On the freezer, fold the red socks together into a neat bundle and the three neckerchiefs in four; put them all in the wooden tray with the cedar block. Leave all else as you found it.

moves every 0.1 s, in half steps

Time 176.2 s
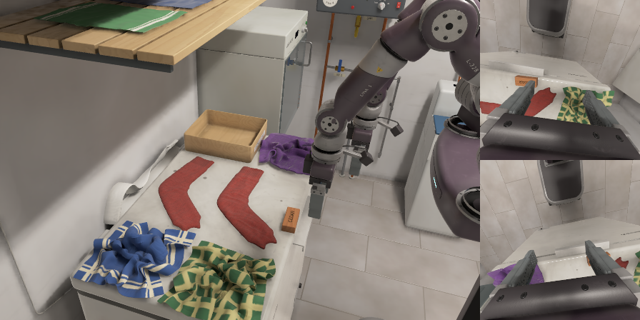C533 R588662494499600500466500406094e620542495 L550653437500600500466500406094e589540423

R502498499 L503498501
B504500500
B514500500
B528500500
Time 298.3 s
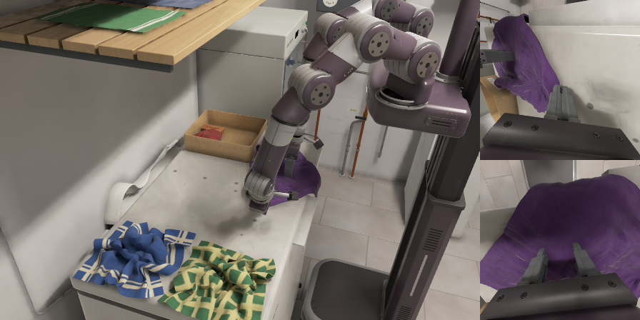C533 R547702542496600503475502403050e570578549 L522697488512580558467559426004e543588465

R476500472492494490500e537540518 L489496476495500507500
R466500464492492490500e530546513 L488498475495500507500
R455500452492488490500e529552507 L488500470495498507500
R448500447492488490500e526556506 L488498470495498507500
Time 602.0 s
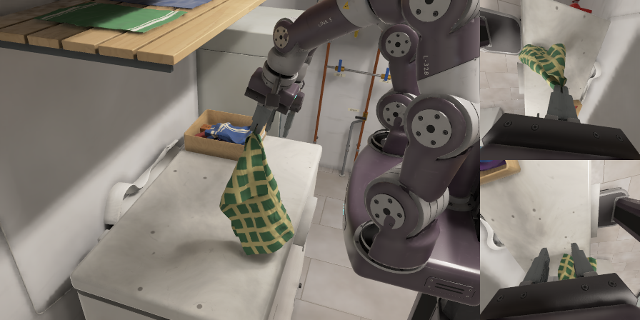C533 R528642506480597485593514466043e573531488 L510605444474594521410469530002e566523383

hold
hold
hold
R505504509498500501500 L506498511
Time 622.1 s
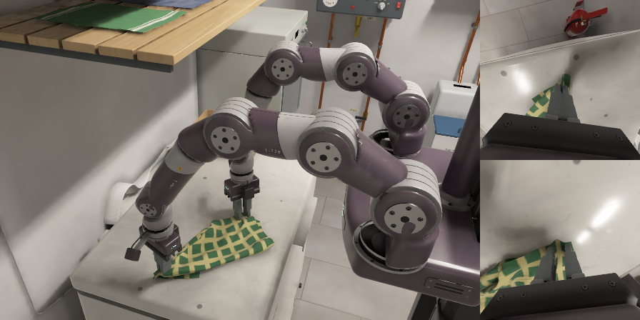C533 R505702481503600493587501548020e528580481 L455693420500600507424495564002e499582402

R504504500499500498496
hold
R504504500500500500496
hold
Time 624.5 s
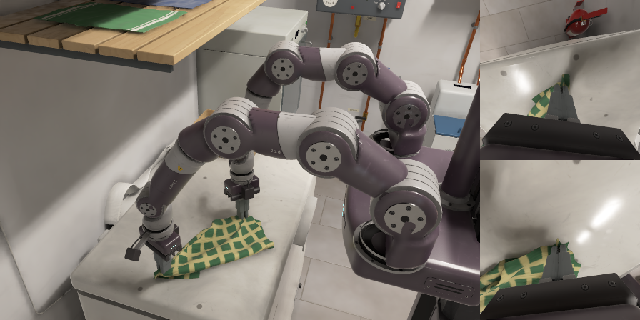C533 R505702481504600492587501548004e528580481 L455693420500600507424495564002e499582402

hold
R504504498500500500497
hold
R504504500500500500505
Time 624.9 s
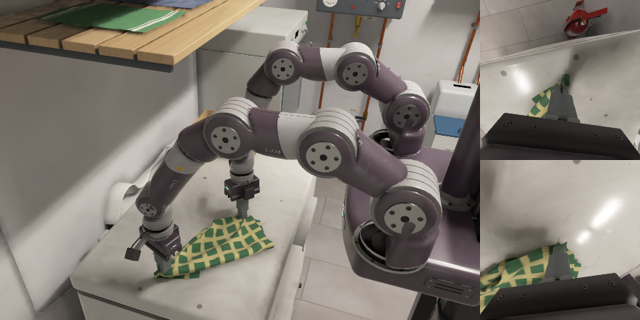C533 R505702481503600493587501548000e528580481 L455693420500600507424495564002e499582402

R504504500499500498507
hold
R504504498500500500497
hold
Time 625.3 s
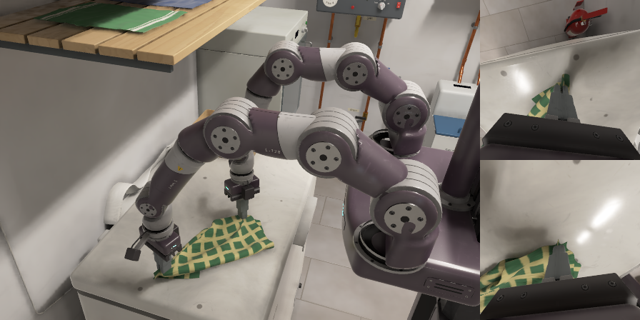C533 R505702481503600493587501548000e528580481 L455693420500600507424495564002e499582402

R504504500499500498507
hold
hold
R504504498500500500497
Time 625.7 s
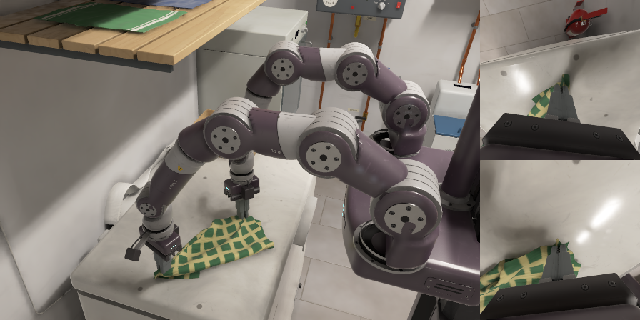C533 R505702481504600493588500548004e528580481 L455693420500600507424495564002e499582402

hold
R504504498498500501505
R504504500497500499507
R504504500499500498500
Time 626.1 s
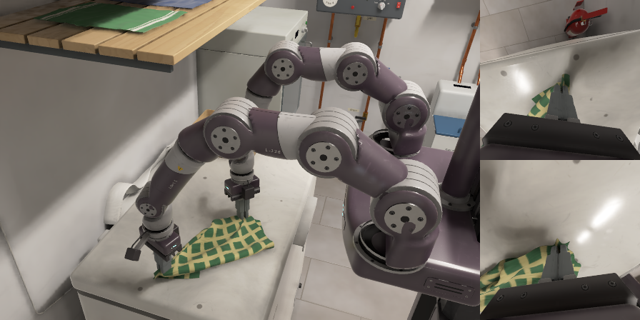C533 R505702481503600492588501548004e528580481 L455693420500600507424495564002e499582402

R504504500500500500497
hold
R504504500499500498507
hold
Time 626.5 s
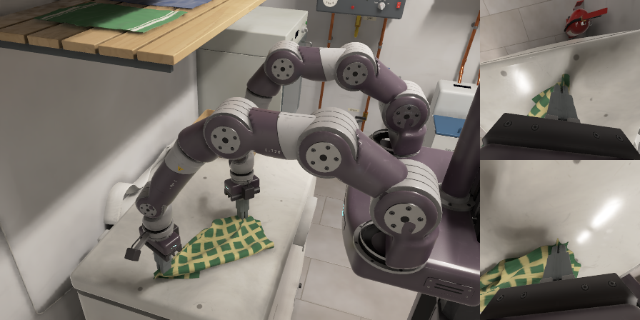C533 R505702481503600492587501548004e528580481 L455693420500600507424495564002e499582402

hold
R504506500500500500497
hold
R504504500499500498507
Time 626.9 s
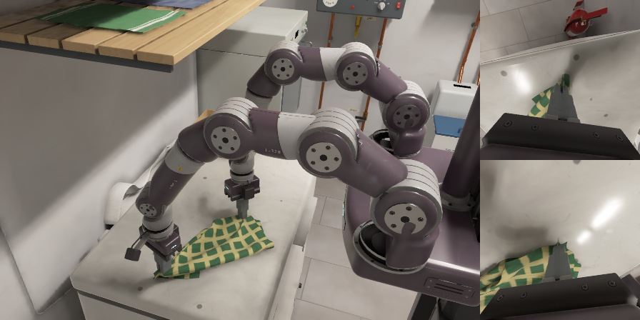C533 R505702481503600492587501548000e528580481 L455693420500600507424495564002e499582402

hold
hold
R504504498500500500497
hold
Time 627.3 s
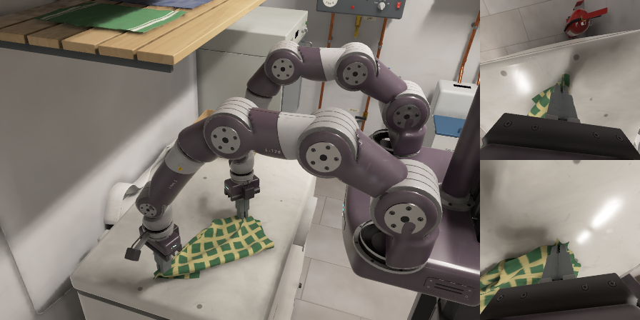C533 R505702481503600492587501548004e528580481 L455693420500600507424495564002e499582402

hold
R504504500499500498509
hold
hold
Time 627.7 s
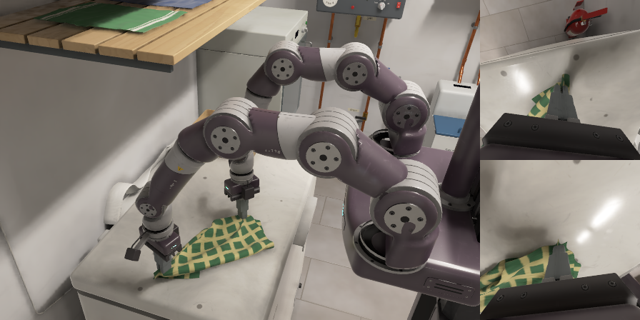C533 R505702481504600492587501548000e528580481 L455693420500600507424495564002e499582402

R504504500500500500500
hold
R504504498500500500495
hold
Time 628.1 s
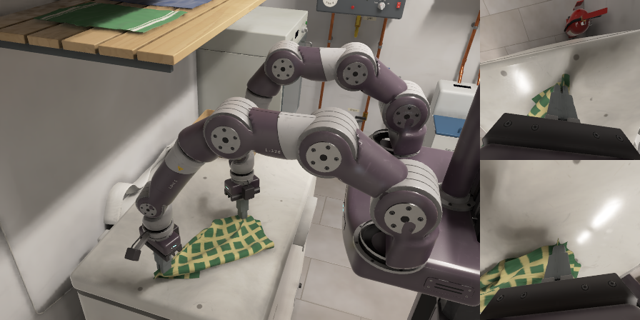C533 R505702481503600493587501548000e528580481 L455693420500600507424495564002e499582402

hold
hold
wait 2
R503498501503500501520
R504496500504500500540
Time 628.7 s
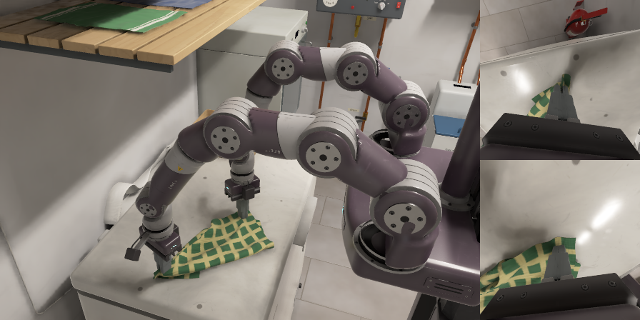C533 R505702481503600494588500548015e528580480 L455693420500600507424495564002e499582402

R504490498503500501540
R501484497502500499518
R502482495
R501482493500500500500
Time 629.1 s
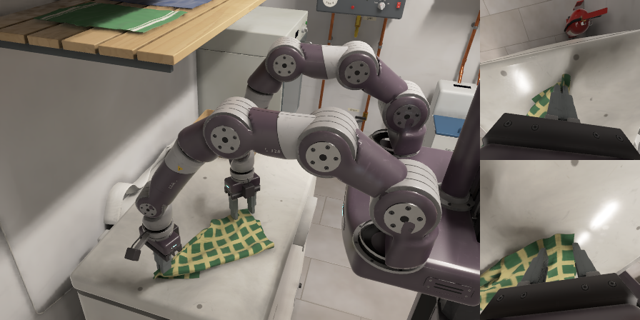C533 R505699480503600495588499548048e529577479 L455693420500600507424495564002e499582402

R502486495
R503492496
R503496496
hold
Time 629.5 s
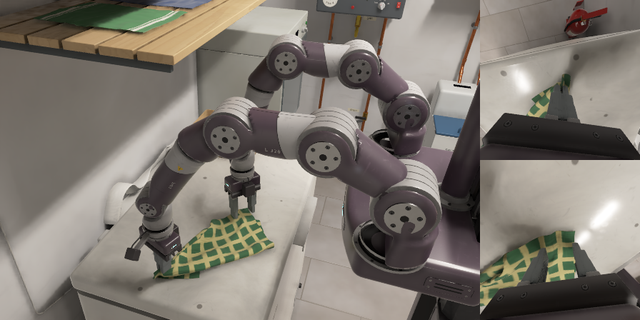C533 R505698480503600495587499548048e529575478 L455693420500600507424495564002e499582402

hold
hold
R501502502501502502503
R499506503
R497508504504502503500
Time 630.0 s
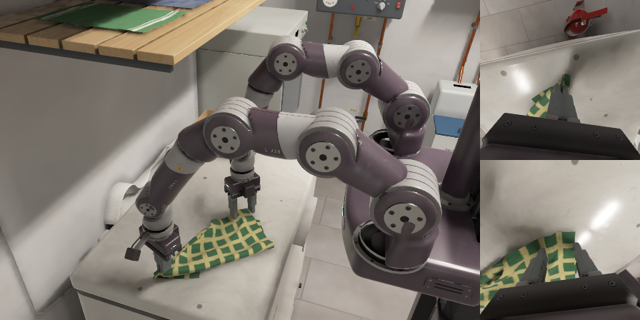C533 R504699480502600496588500547051e529576478 L455693420500600507424495564002e499582402

R497508504504504503500
R499508503504504503500
R499508503
R499504503501502502500
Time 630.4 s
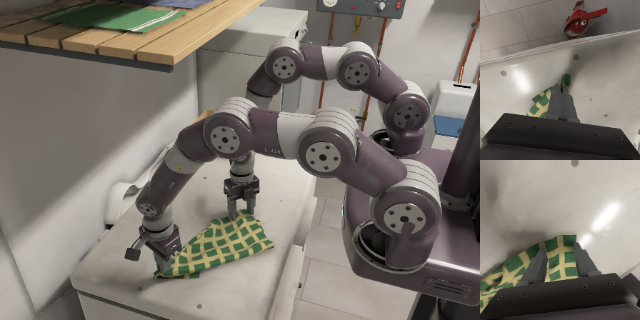C533 R504701481501600498589500546051e528578478 L455693420500600507424495564002e499582402

hold
hold
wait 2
R502502499
R502504499
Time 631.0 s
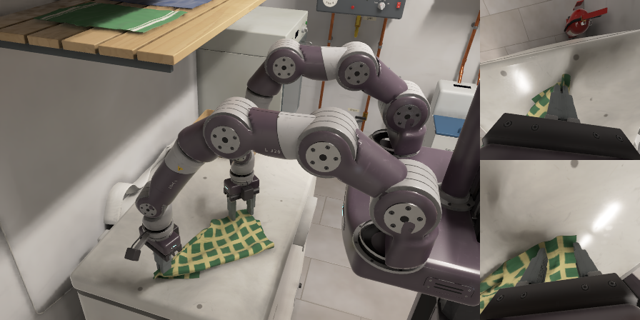C533 R504701481501600498589500545051e528578478 L455693420500600507424495564002e499582402

R502504499
hold
R503502501
R503504501
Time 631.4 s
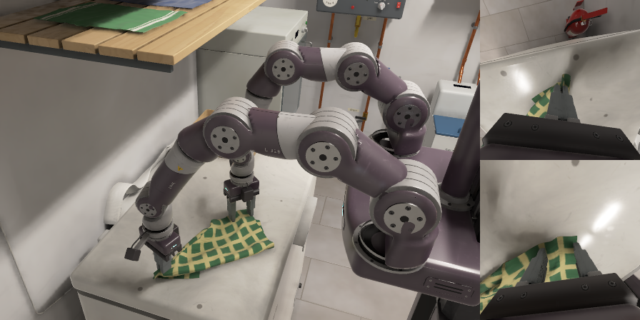C533 R504702481501600498589500545051e528579478 L455693420500600507424495564002e499582402

R502504499
R502504499
hold
hold
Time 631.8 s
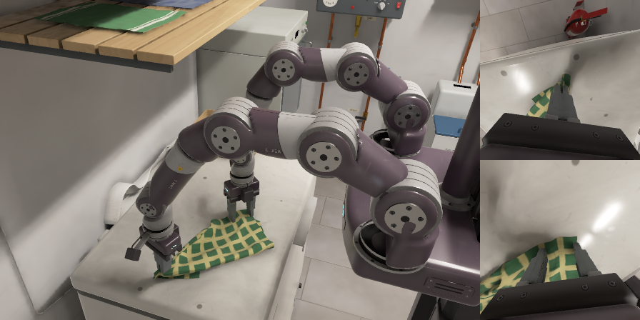C533 R504702481500600498589501545051e528579478 L455693420499600507424495564002e499582402

hold
R503504501500500500496
hold
R502502499
hold
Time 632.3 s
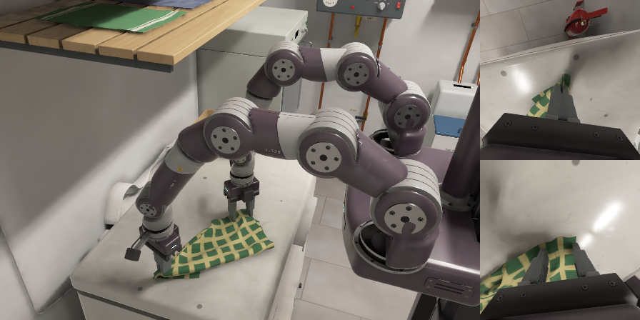C533 R504702481500600498589501545047e528579478 L455693420500600507424495564002e499582402

R503504501502500499496
hold
R504502500
hold
